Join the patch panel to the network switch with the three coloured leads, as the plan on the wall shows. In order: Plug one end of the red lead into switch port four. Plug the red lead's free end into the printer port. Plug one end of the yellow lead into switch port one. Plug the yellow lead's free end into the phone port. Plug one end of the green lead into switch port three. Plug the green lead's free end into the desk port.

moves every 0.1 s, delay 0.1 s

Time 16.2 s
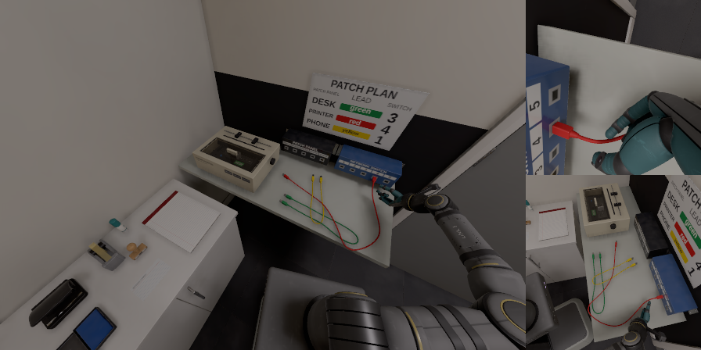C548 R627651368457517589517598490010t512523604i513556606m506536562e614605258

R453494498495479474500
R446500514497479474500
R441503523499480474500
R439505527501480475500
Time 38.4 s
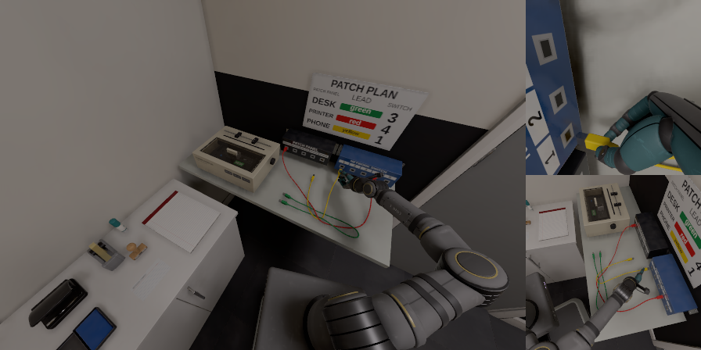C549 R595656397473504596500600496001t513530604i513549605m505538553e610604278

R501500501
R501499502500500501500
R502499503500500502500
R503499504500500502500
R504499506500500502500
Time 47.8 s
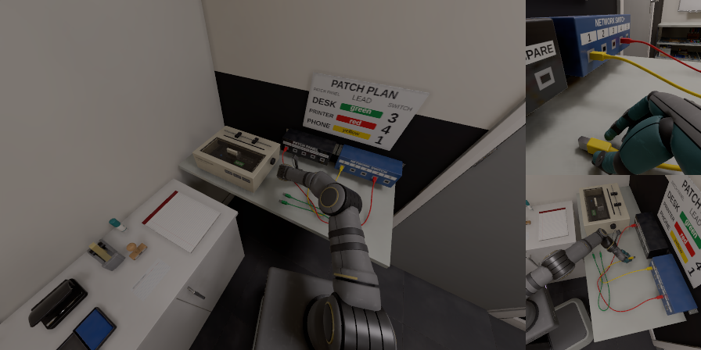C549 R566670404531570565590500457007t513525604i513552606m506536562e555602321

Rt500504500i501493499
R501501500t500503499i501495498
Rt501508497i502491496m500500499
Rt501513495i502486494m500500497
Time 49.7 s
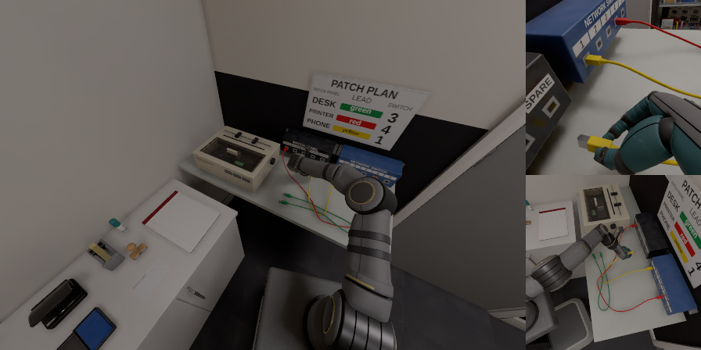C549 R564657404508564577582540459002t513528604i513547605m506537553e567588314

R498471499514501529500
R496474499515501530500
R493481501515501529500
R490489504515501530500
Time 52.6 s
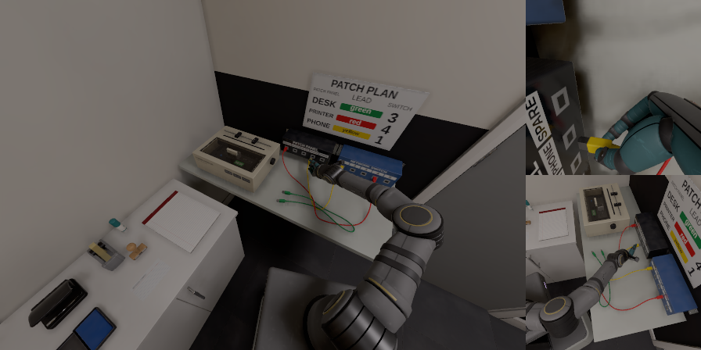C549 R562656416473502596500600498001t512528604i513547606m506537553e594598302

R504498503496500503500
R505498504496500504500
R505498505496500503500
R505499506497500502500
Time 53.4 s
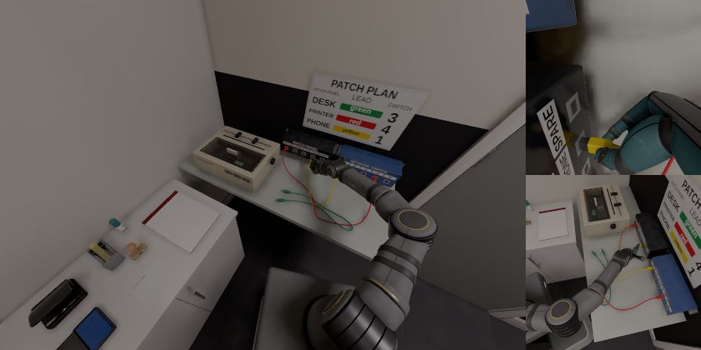C548 R565656419472507596496600491001t512528604i513547606m506537553e595604303

hold
hold
hold
R501499502
R501499503t505522490i504478489
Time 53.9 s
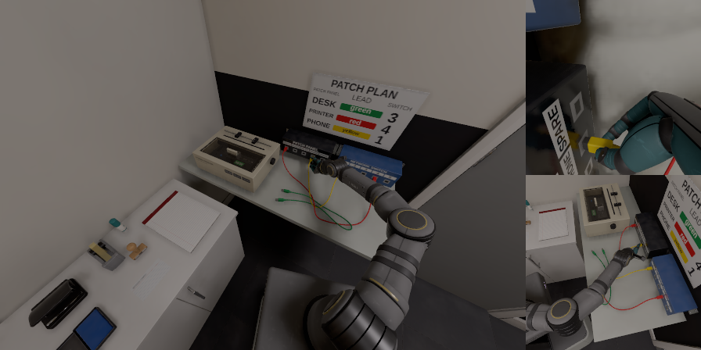C548 R565656420472507596496600491001t512528604i513548606m506537553e594605303

R502499504t507534481i508467479
R503499505t508536479i509465476
R503499506i509464475
R503499506i509464475
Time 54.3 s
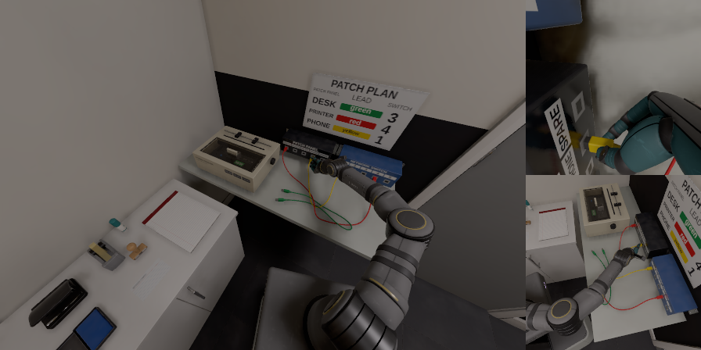C548 R565656420472507596496600491000t512530603i513547605m506537553e594606304

R503499506
R504499506
R504499507
R504499507
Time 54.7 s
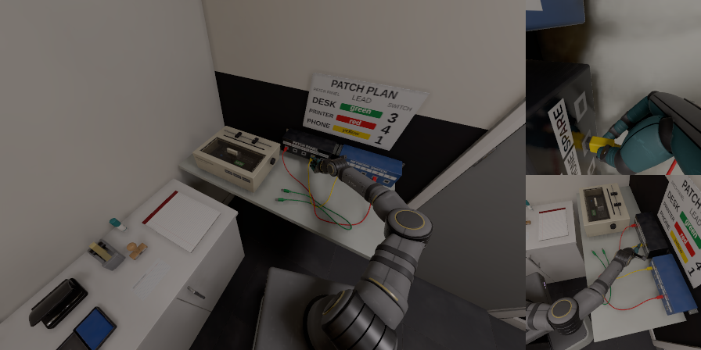C548 R565656421472508596496599491000t511530603i513548605m506537553e594606304

R505499507
R504499507
R504499507
R504499507
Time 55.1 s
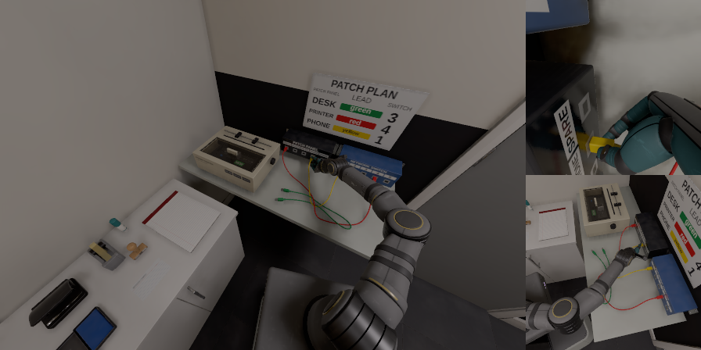C548 R566655422472508596496599491000t511530603i513548605m506537553e594607305

R505499508501501500500
Rt507534479i509463474
R505499509
R505499509
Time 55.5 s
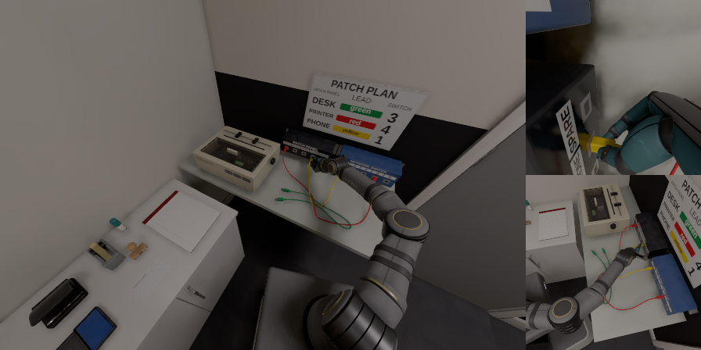C548 R566655422472507596495599491000t510531603i513548606m506537553e594608305

R505499509
hold
hold
hold
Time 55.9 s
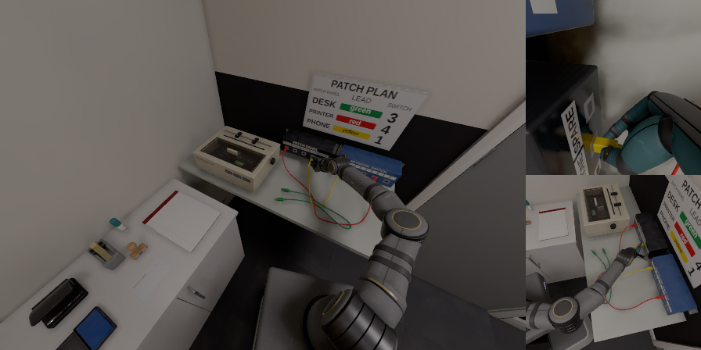C548 R567655423472507596495599491000t508532602i513549606m506537553e593608305

R501500504
R499501501
R498501499
R498501498t506526488i506469483
Rt501510497i502489496
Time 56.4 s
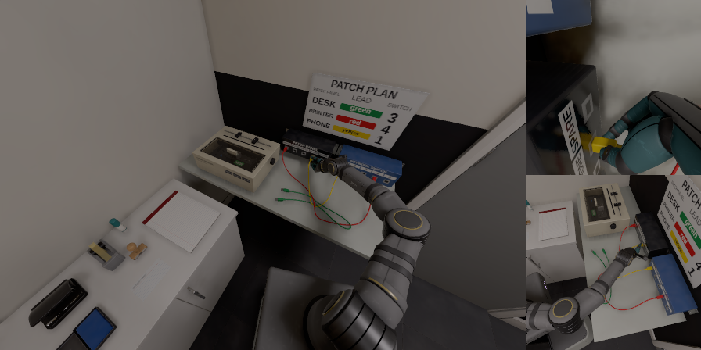C548 R566655422473507596495600491000t509532602i513548606m506537553e594607304

Rt499500500i500501500
Rt499500499i499502500
R500500501t499500499i499502500
Rt499499499i499502500
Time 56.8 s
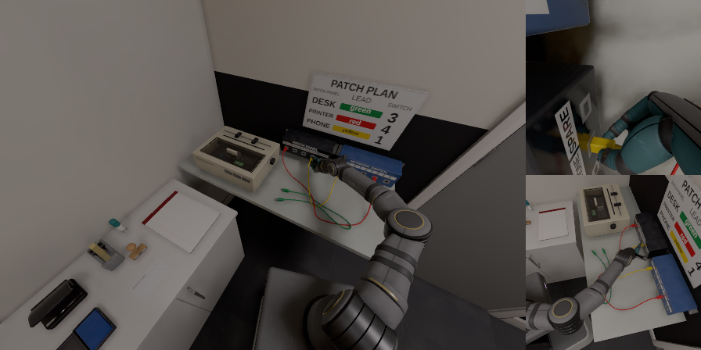C549 R566655421473507596495600492002t509529603i513550606m506537553e594606304

Rt500496500i500506500m500500501
Rt502494501i500505499m500499504
Rt503494501
Rt503498501m499499506
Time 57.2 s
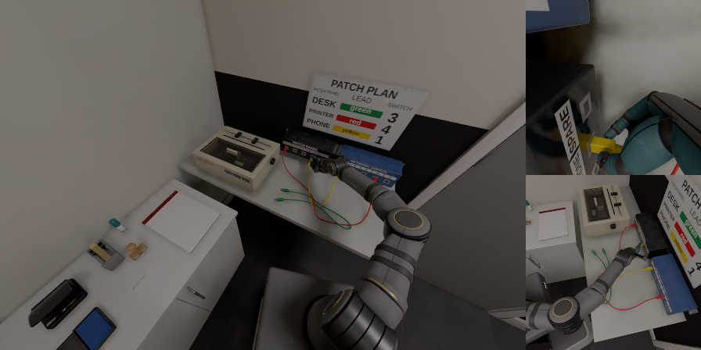C549 R566656422473507596496600492008t509525603i513555606m506537555e593607304

R500499499t502500501
R501499496499498499500m500500504
R503498491499496497500i500499500m500500502
R505497484497492493500
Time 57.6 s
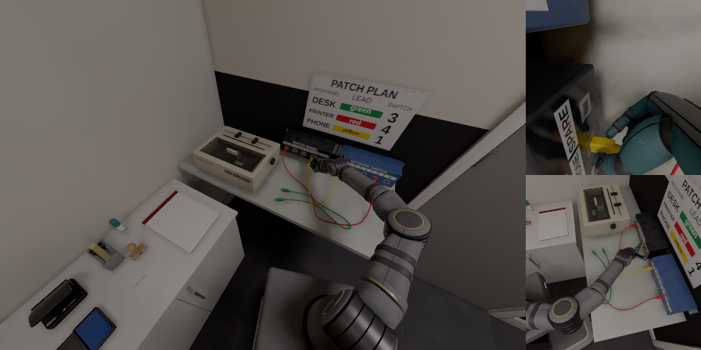C549 R566656421472507596496600491011t512523604i513556605m505536560e594606304

R505494479496487490500m500501501
R504491479495482486500
R501487482495478483500
R497485485496476481500
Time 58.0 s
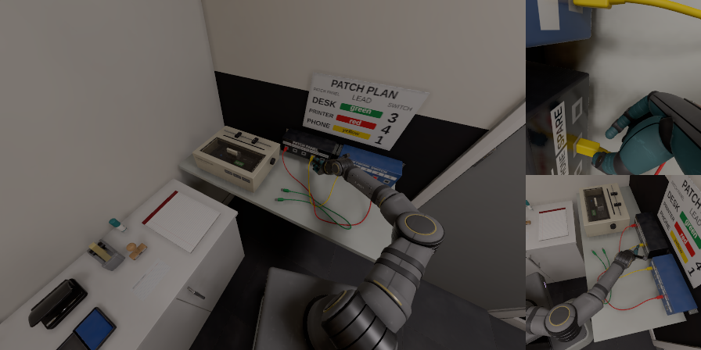C549 R567654415461514591508599488010t512523604i513556605m505536562e597605300

R495484487497475479500
R494485488499475479500
R492488488500474479500
R490494486502474479500
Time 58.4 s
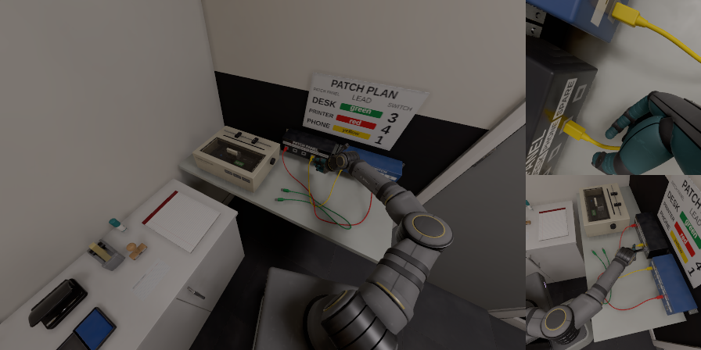C549 R565650409442530576535593491010t512523604i513556605m505537562e598602299

R488500483503474479500
R487504482505475479500
R486506481506475479500
R485507481508475480500
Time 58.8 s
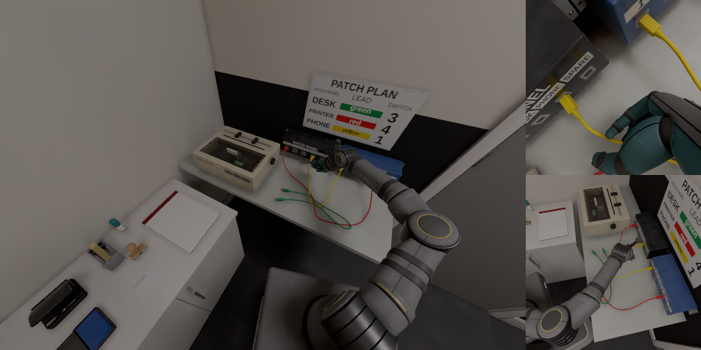C549 R561649403430544557558581508010t512523604i513556605m505537562e598599297

R485506481509474481500
R484506481510474482500
R485506481512474482500
R484507480513475483500
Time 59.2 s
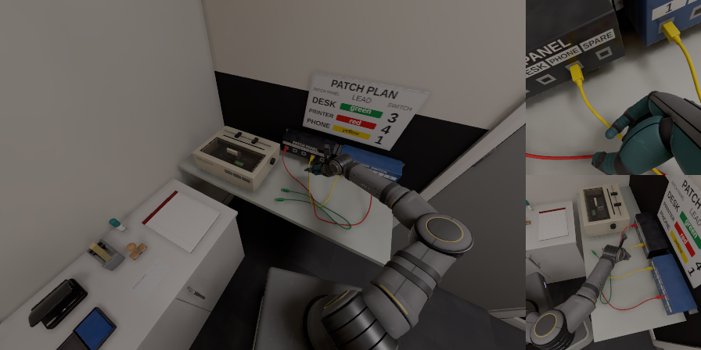C549 R556652396427556540569563536010t512523604i513556605m505537562e600596294

R484507480515475484500
R484507480516475486500
R484508480517474487500
R485509481517474488500e509505487
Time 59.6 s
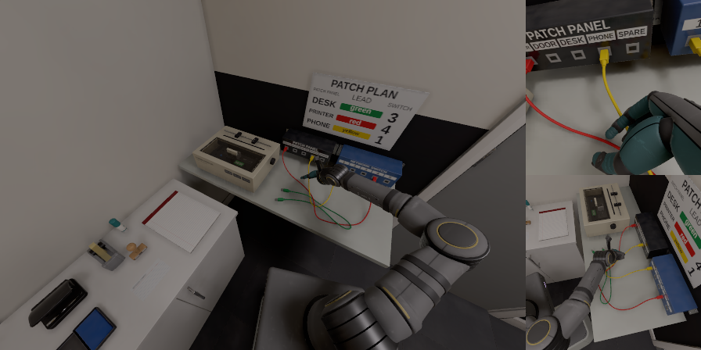C549 R550655389429565528563540566010t512523604i513555605m505537562e602593289

R485510483518475489500e510510488
R486513487518476491500e510516491
R486514490518477493500e508521495
R489513494514481495500e506518497
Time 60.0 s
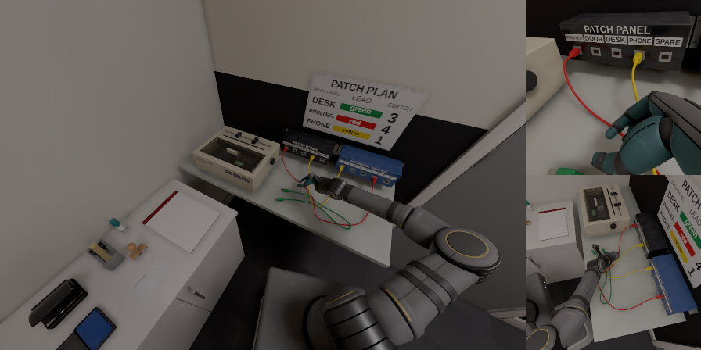C548 R545659383431569521543516589010t512523604i513555605m505537562e605596285

R493510496510487496500
R496505499505493498500
hold
R500500500
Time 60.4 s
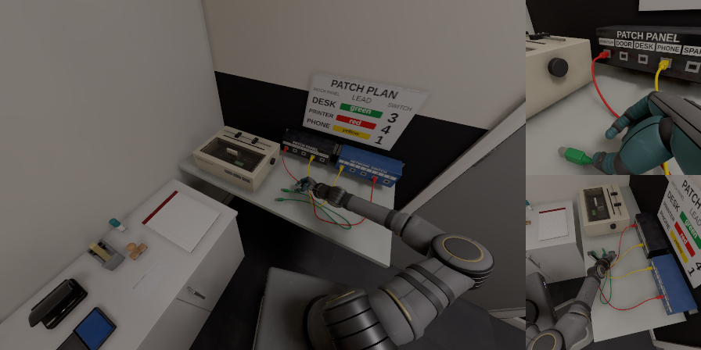C549 R542662381431570518526501596010t512523604i513555605m505537562e607602284

hold
hold
hold
R497501501
R493504502500501500500
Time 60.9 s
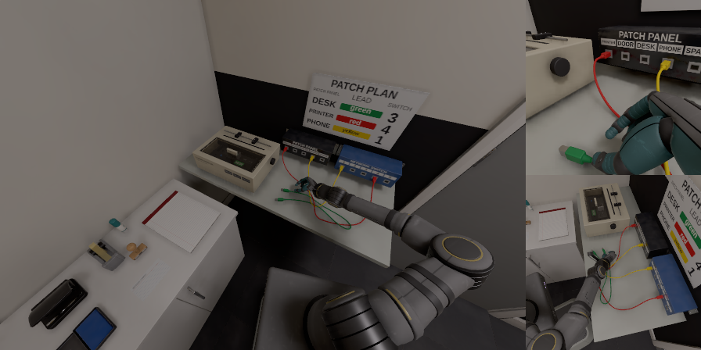C549 R542662381431570518526500597010t512523604i513555605m505537562e607601285

R487508503500502500500
R483511503500503501500
R482512503501503501500
R485513503
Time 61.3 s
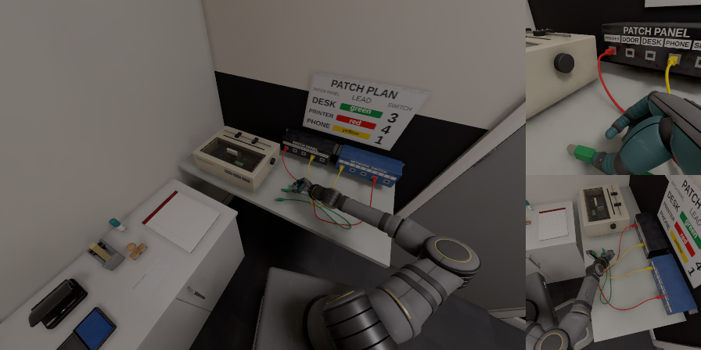C549 R537665381431570520528501596010t512523604i513555605m505537562e607608286

R490513503
R494512502500501500500t501502500i500498500
R497510501t501505500i500496500
R498506500
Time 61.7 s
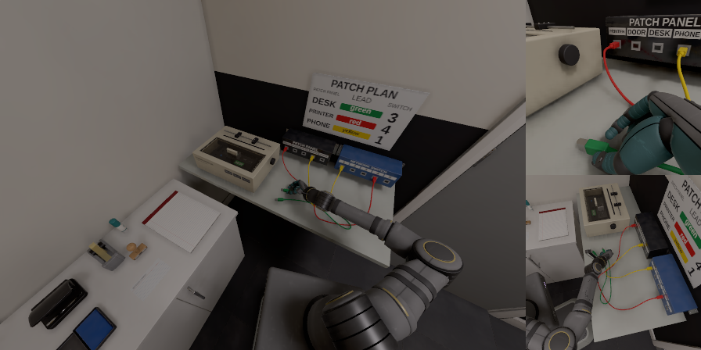C549 R533670382431569521529500596009t512524604i513555605m505537562e606616288

R500503500t500504500i500496500
R500501500t500504500i500496500
Rt500504500i501496500
R500501500t500502499i500498499
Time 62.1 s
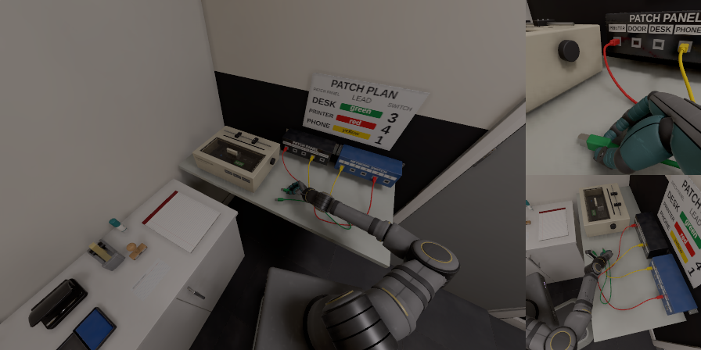C549 R533671382431569521530500596003t513528605i513551606m505537562e606618288

Rt500507497i501493497m500500499
Rt501512495i502488495m500500497
Rt501513495i502487495
Rm500500497
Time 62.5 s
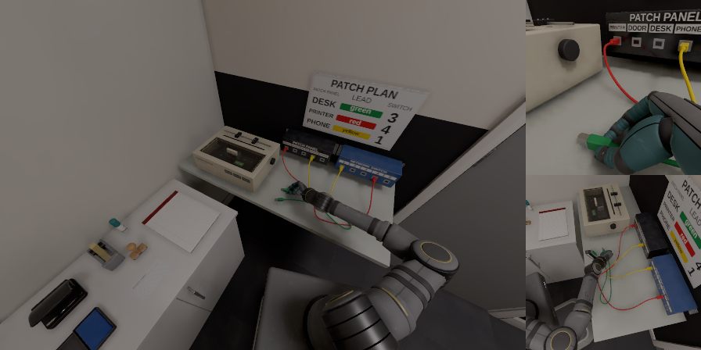C549 R533671382431569521530500596001t513530604i513549605m505537560e606618288

Rt501512496m500500497
hold
Rm500500497
R501499500
R505494500498503501500e501498498
R510487499495506502500m500500498e503488496
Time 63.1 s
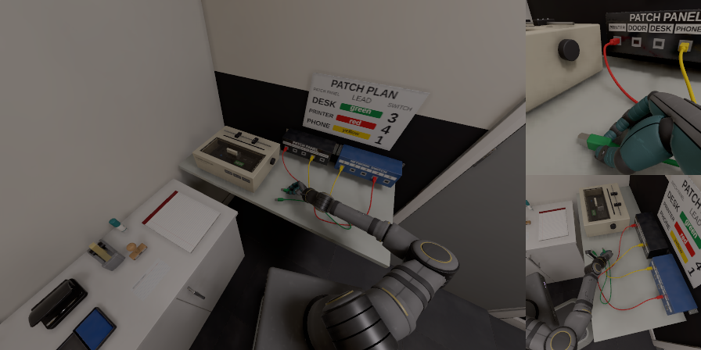C549 R533671382431569521530500596001t513530604i513549605m506537556e606618288

R519474498490513505500e505476493
R526463498485518507500
R531457497483523509500m500501498e504461488
R532457497482524511500e503465486
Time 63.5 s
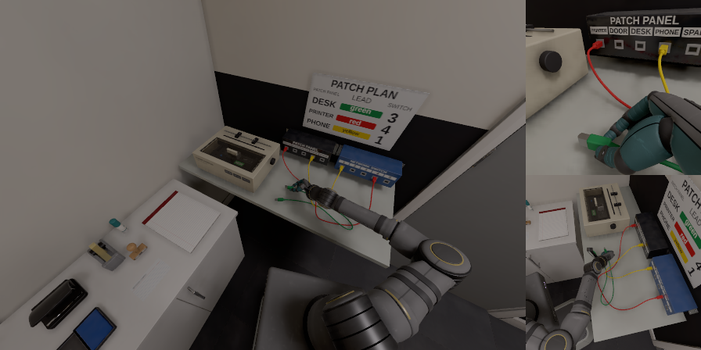C549 R539664382431568523541511590001t513530604i513549605m506537554e608612286

R531460496482525513500e502474486
R530463496483525514500e501478488
R533471496484525515500
R537479496485525516500
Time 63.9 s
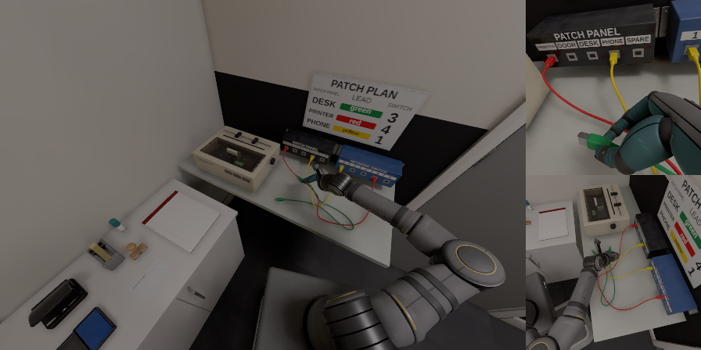C549 R550649381429564530562536569001t513530604i513549605m506538552e608601281

R544488495486525517500
R547495494488525518500
R549499494489525519500
R550501494491525520500e507513482
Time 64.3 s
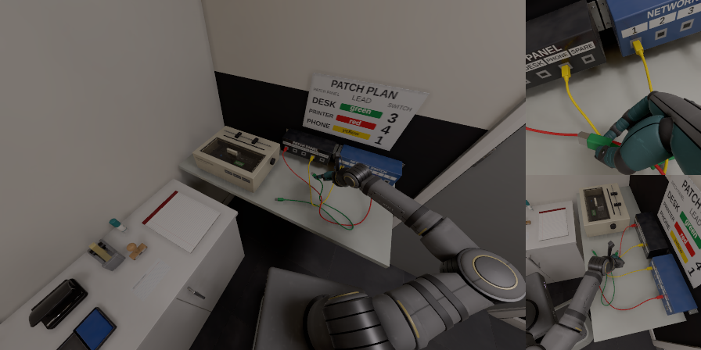C549 R564644380428556542569559541001t513530604i513549605m506538552e610599276

R550501494492525521500
R549501494494525521500
R549500494496525521500
R548500494498525521500
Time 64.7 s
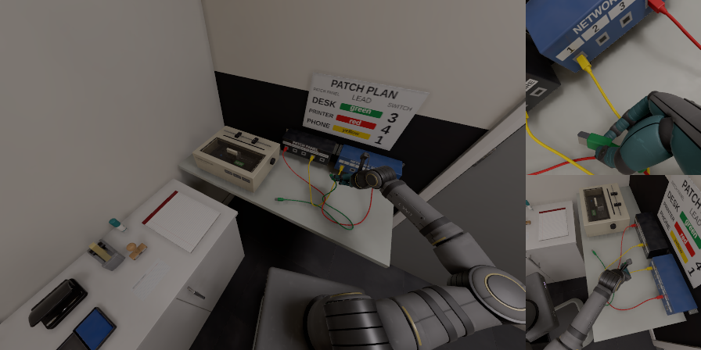C548 R581643379431543558560579513001t513530604i513549605m506538552e612603269

R548501494499525521500
R547501494501525522500
R546502495502525521500
R543505497504526521500
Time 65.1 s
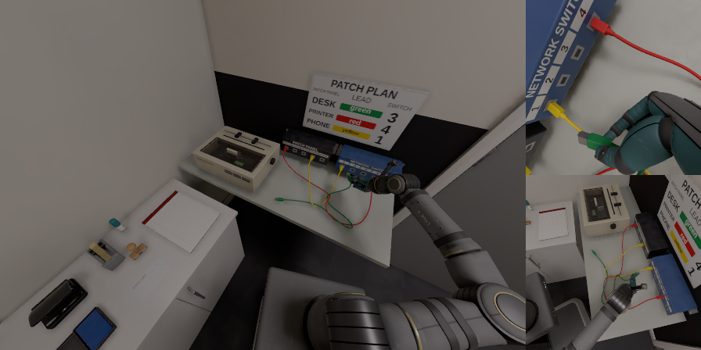C548 R598643377442527577539592496001t513530604i513549605m506538552e614608262

R535512504505525520500
R526520511507524519500
R519526518506519516500e499525507
R514528521505515512500
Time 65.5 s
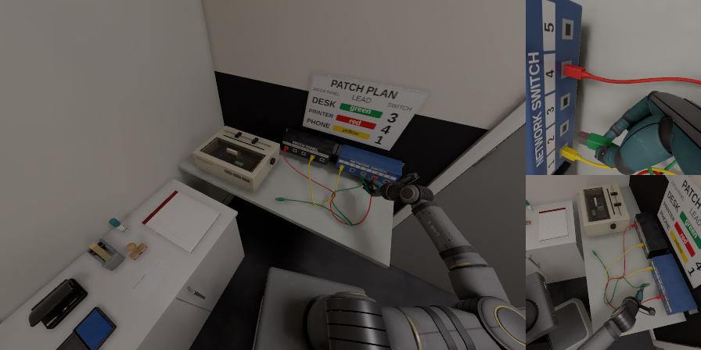C548 R612646379464511593513599494001t513530604i513549605m506538552e614614258

R510525519503509507500
R506518514502506503500
R504509507
R501504503
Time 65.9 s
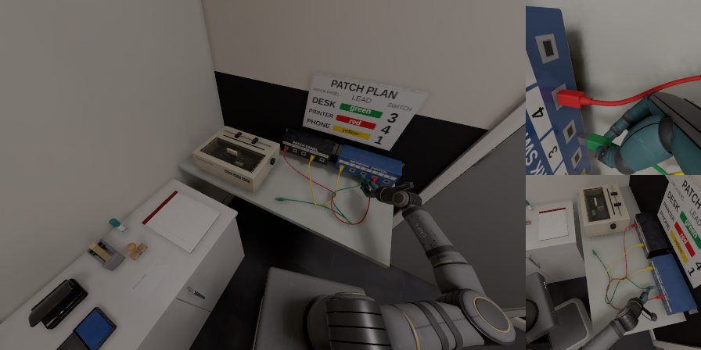C548 R617655385476503597501600498001t513530604i513549605m506538552e614621262

hold
hold
hold
hold
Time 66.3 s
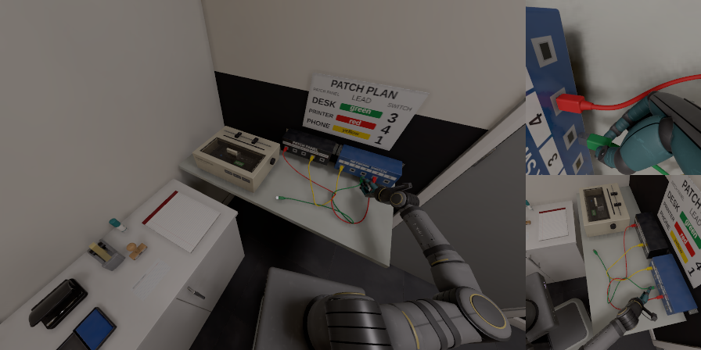C548 R617656386477502597501600498001t513530604i513549605m506538552e613621263

hold
R500500500500500501500
hold
R500499501
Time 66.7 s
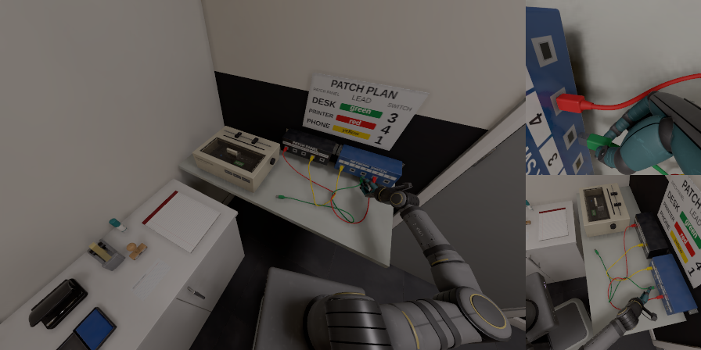C548 R617656386477502597501600498001t513530604i513549605m506538552e613621263

R501499502
R501499503500500501500
R501499504
R501499506499500502500
